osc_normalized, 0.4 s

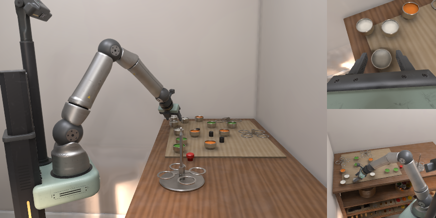R 642 210 56, 54 45 -71, 64 -77 0, 68. Base. Camera -73 -1094 406, 44 88 -19, 89 -45 -3

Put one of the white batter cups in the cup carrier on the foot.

[-0.001, 0.002, -0.084, 0.000, 0.000, 0.000, -0.24, 0.000, 0.000, 0.000]
